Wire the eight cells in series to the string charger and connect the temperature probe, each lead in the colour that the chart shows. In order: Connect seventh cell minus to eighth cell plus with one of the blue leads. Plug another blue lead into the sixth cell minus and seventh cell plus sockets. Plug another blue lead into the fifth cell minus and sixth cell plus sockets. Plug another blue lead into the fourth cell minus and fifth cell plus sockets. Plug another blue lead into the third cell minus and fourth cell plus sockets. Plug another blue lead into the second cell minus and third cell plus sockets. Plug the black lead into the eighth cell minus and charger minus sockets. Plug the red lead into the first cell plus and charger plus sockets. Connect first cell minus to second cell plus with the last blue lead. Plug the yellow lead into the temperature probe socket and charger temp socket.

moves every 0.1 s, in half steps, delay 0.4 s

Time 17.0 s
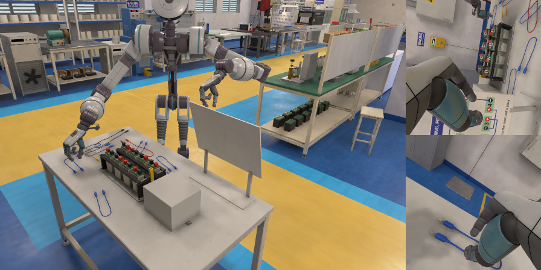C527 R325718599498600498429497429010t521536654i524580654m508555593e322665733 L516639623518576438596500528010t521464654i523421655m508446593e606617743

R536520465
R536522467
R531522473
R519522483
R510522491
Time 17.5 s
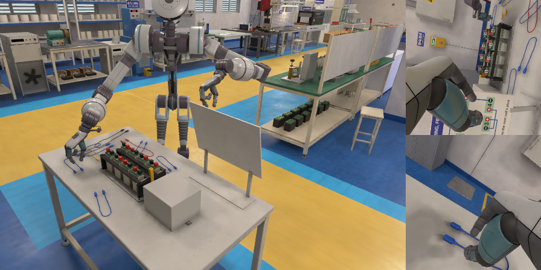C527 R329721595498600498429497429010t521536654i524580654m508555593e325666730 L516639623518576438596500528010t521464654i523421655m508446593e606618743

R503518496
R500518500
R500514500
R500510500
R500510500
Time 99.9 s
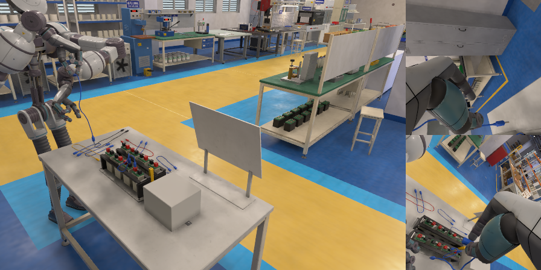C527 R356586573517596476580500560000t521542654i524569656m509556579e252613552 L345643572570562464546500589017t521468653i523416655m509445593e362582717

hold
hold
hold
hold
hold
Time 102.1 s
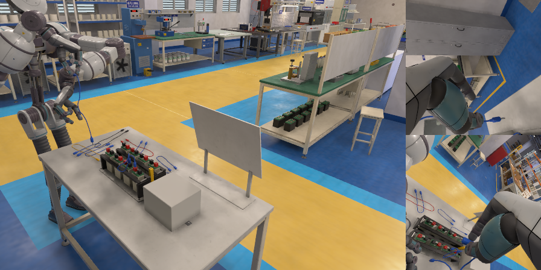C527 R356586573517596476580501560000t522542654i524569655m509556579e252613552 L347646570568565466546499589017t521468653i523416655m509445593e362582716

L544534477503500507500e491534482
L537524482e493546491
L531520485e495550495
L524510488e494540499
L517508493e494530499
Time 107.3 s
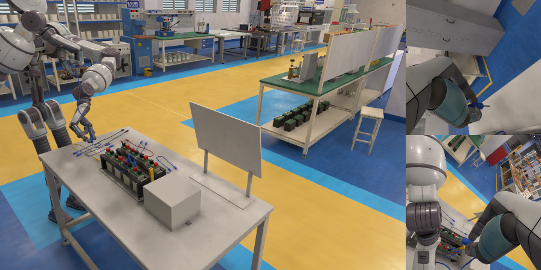C527 R356586573517596476580500560000t521542653i524569655m509556579e252613552 L368665559560575473546496589001t521458654i524428655m509446593e356596706

Lm500500496
Lm500500496
Lm500500496
hold
Lt502488496m500500496
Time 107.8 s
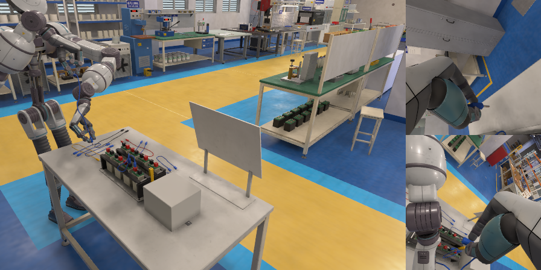C527 R356586573517596476580500560000t521542653i524569655m509556579e252613552 L368665559560575473546496589000t521456653i524429655m509446587e356596706

hold
hold
Lm500498498
hold
hold
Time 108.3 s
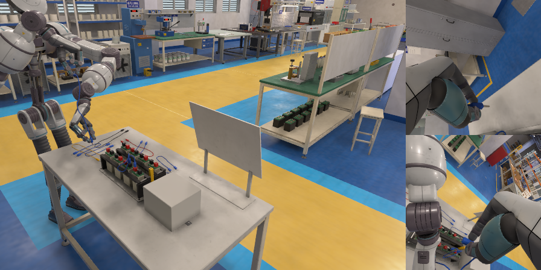C527 R356586573517596476580500560000t521542653i524569655m509556579e252613552 L368665559560575473546496589000t521456653i524429655m509446582e356596706

hold
R501506492498496498500 L499494508498502500500
R501512482499490496500 L497486518498504500500
R498526465499480496500 L497474532498506500500
R498536449497470493500 L493462543498510502500
R498544439495464491500 L493454554498510502500
R500546439496462489500 L491452555498510502500
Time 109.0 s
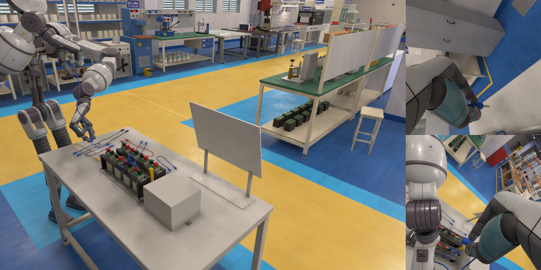C527 R356586572519595476579500562000t521542653i524569655m509556579e252613552 L367664560560575472546496589000t521456653i524429655m509444578e357596707

R499550443496462489500 L490450549500508502500
R501554447496464489500 L491446543499506504500
R500558453494464487500 L491440533497504504500
R499562459494464487500 L490438527497500504500e511462532
R500564465494464487500 L488436522497498504500e508460526
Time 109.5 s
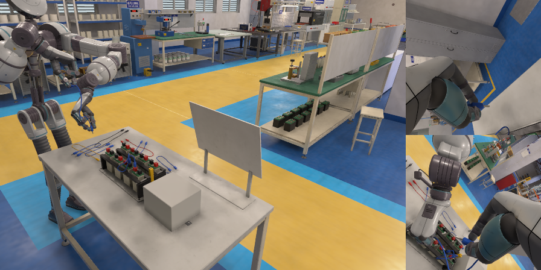C527 R356596558532593481558497582000t521542653i524569655m509556579e244618551 L365654571558574465553499585000t521456653i524429655m509444578e363590721

R499564467494464485500 L487432520498496502500
R500574474494466485500 L486424512497492504500
R501586484493470483500 L482414499495488503500
R501596494493474481500 L480404485495482503500
R501600504491478480500 L478400474495476503500e490456464
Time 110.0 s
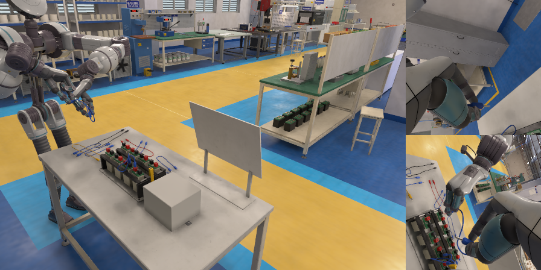C527 R357612548549587491527495596000t521542653i524569655m509556579e240624553 L362637579555574462554502584000t521456653i524429655m509444578e367581731

R501592520492484485500 L481402458496472501500e483452444
R498578534496492489500 L483416446496470501500t503489497e475458429
R500564549497500493500 L484436437496470501500e467468418
R501550555498506498500 L489450433496472499500e463472415
R500532547500506500500 L493464446498478500500
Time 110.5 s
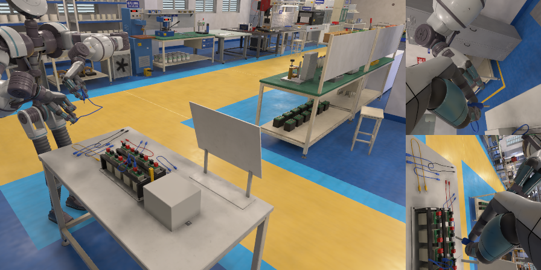C527 R358635546564577500502499600000t521542653i524569655m509556579e235635557 L358614577558575468541507591000t521456653i524429655m509444578e366572729

R501520531502504500500t502511497i502489496 L496480465498484500500
R502508514t501504499i501496499 L501490484
Rt500499500i500501500
hold
Rt500499500
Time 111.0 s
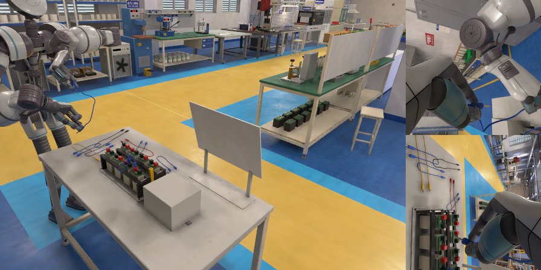C527 R358648557567574498503500600000t521542653i524569655m509556579e227646562 L355600563563575480520510598000t522456653i524429655m509444578e358563710

Ri500501500
Rt500498500i499505500m500499503
Rt500495500i499508500m500498505
Rm500499509
Rt500498500m500500507
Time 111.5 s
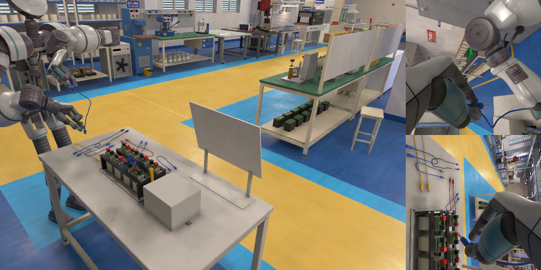C527 R358649559567574498503500600002t521540654i524570655m509556579e227647563 L355599562564575481516511598000t522456653i524429655m509444578e357563707

Rt500501500m500501505
Rm500500503
Rm500500503
hold
Rm500500502
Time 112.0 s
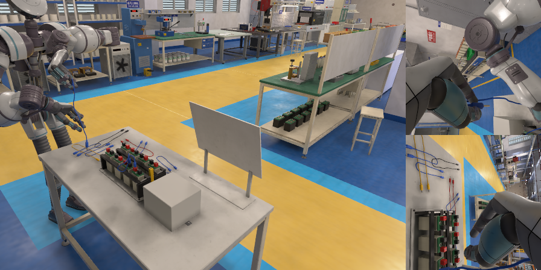C527 R358649559567574498503500600009t521536654i523578655m509554588e227647563 L355599561564575481516511598000t522456653i524429655m509444578e357563707

R496498501499500496500t500497499i499504499
R488494500499500492500t500494499i499506499
R476488500499500484500t500495500
R465482500499500480500
R453482502499500482500
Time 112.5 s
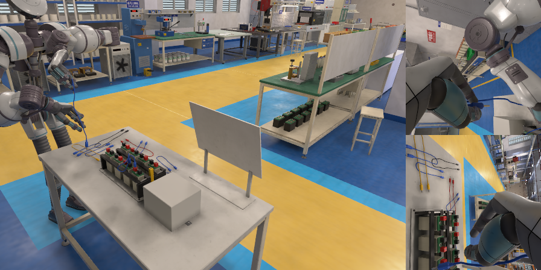C527 R358649559567574498503500600008t521537654i523578655m509554592e227647563 L355599561564575481516511598000t522456653i524429655m509444578e357563707

R449482504500500486500 L498498500
R455486503
R469490501501498496500
R486496500
hold
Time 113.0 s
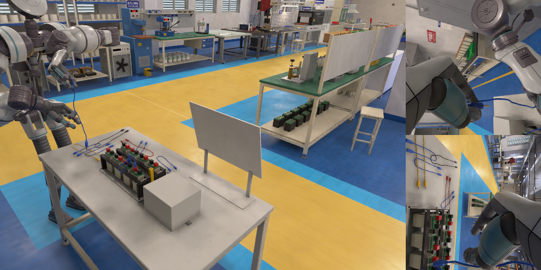C527 R350645559577564497504500600017t521532653i523584655m509554592e216651565 L355599561564575481516511598000t522456653i524429655m509444578e357563707

hold
hold
hold
hold
hold
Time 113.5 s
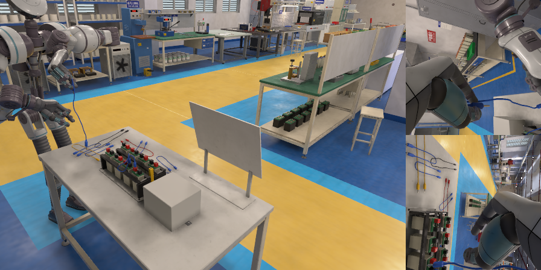C527 R345643559579562498503500600017t521532653i523584655m509554592e209652566 L355599561564575481516511598000t522456653i524429655m509444578e357563707

hold
hold
hold
hold
hold
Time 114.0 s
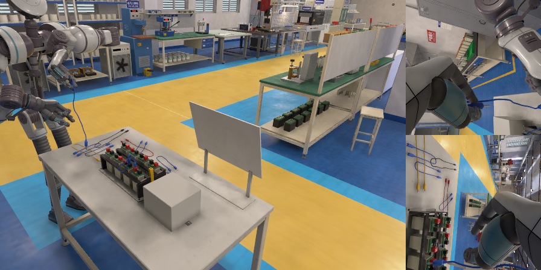C527 R344643559579562498503500600017t521532653i523584655m509554592e209652566 L355599561564575481516511598000t522456653i524429655m509444578e357563707

hold
hold
hold
hold
hold
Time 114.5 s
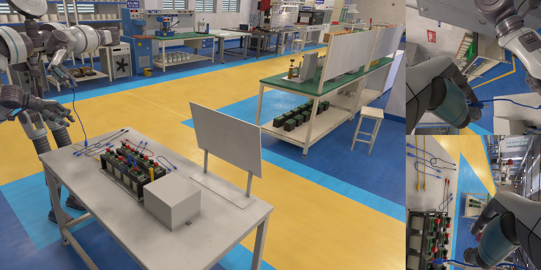C527 R345643559579562498503500600017t521532653i523584655m509554592e209652566 L355599561564575481516511598000t522456653i524429655m509444578e357563707

hold
hold
hold
hold
hold
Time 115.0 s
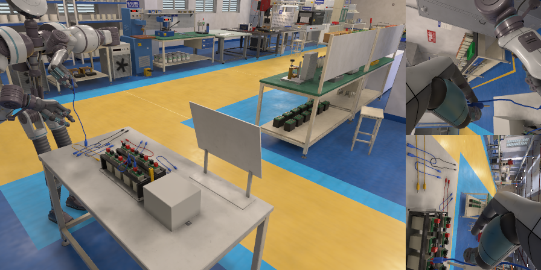C527 R345643559579562498503500600017t521532653i523584655m509554592e209652566 L355599561564575481516511598000t522456653i524429655m509444578e357563707

hold
hold
hold
hold
hold
hold
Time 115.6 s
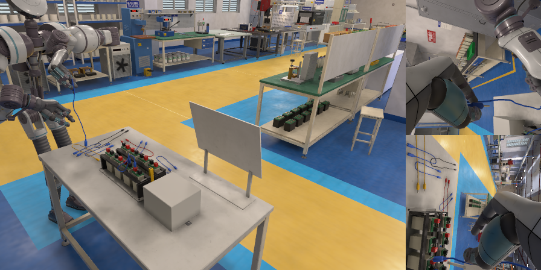C527 R345643559579562498503500600017t521532653i523584655m509554592e209652566 L355599561564575481516511598000t522456653i524429655m509444578e357563707

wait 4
R504508501498506502500
R510518502493512503500
R518532501489520506500
R524544502487528508500 L500498500
R528554503484532510500e498514512
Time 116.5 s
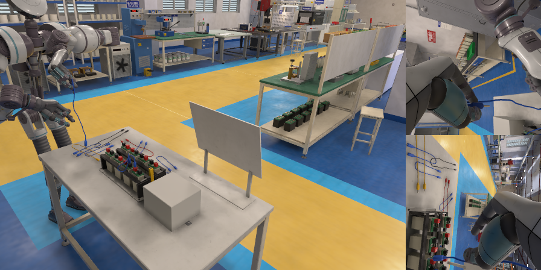C527 R345643559578562497504500600017t521532653i523584655m509554592e209652566 L355599561564575481516511598000t522456653i524429655m509444578e357563707

R530554503484532510500
R530552501485530508500
R531548499485528508500
R530540493489520504500
R532526489493512503500
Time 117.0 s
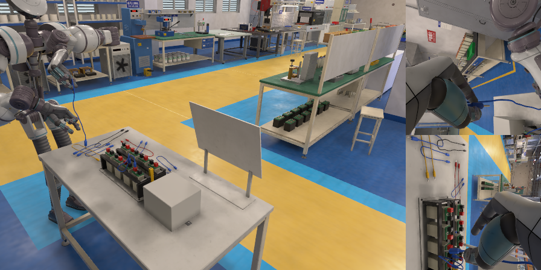C527 R349653559572565477522510597017t521532653i523584655m509554592e208653567 L355599561564575481516511598000t522456653i524429655m509444578e357562707

R531518485
R531512483498502500500
R523510486
R515506492
R507502497
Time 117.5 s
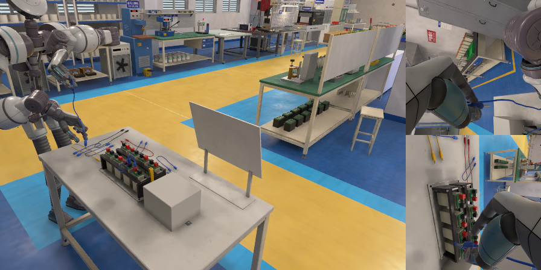C527 R357664557561566456540522589017t521532653i523584655m509554592e212657569 L355598561564575481516511598000t522456653i524429655m509444578e357562707

R502500498
hold
R500500500
hold
hold
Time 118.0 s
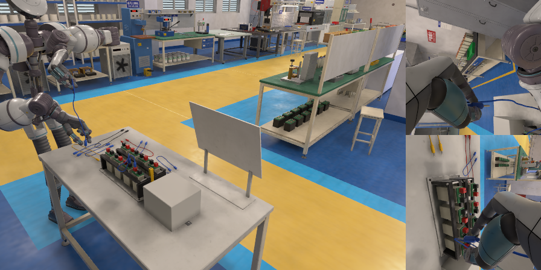C527 R362666554561565455541523588017t521532653i523584655m509554592e217657570 L355598561564575481516511598000t522456653i524429655m509444578e357562707

R501502504t500503500i500499500
R503502509t500505500i500496500
Rt500506500
Rt500505500i500496500
R500502500t500505500i500496500
Rt500505500i500496500
Rt500505500i501496500
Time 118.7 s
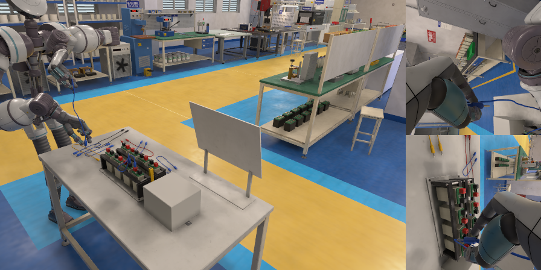C527 R363666555561565455541523588012t521535653i523582655m509554592e218657570 L355599561564575481516511598000t522456653i524429655m509444578e357562707

Rt500505500i501496500
Rt500505500i501496500
Rt500505500i500496500
Rt500503499i500497499
Rt501507497i501493497m500500497
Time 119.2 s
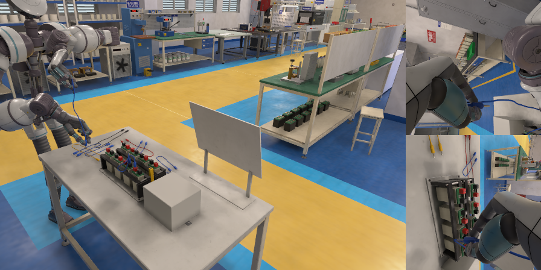C527 R363667555561565455541523588003t521542653i524576655m509554592e218657570 L355599561564575481516511598000t522456653i524429655m509444578e357562707

Rt501512495i502488495m500499496
hold
Ri502489497m500500496
Rm500500496
Rm500500496
